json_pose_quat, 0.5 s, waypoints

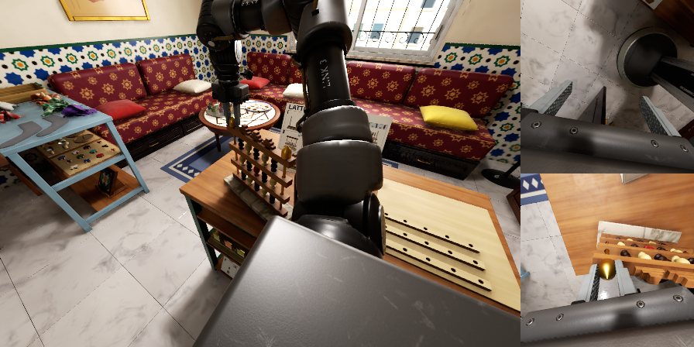R 464 -571 1062, 0 0 -100, -100 1 0, 26. L 376 86 974, 0 0 -100, -98 -22 0, 110. Base. Head -62 40. Camera 90 -76 1339, 36 -67 -64, -88 -47 0
{"right": {"position": [0.464, -0.571, 1.062], "rotation": [0.001, 0.705, -0.709, 0.000], "gripper": 0.026}, "left": {"position": [0.376, 0.086, 0.974], "rotation": [0.000, 0.782, -0.624, 0.000], "gripper": 0.110}, "base": [0.000, 0.000, 0.000], "head": [-1.077, 0.696]}

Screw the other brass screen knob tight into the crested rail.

{"right": {"position": [0.465, -0.570, 1.063], "rotation": [0.001, 0.584, -0.812, 0.000], "gripper": 0.018}, "left": {"position": [0.376, 0.087, 0.974]}, "head": [-1.076, 0.697]}
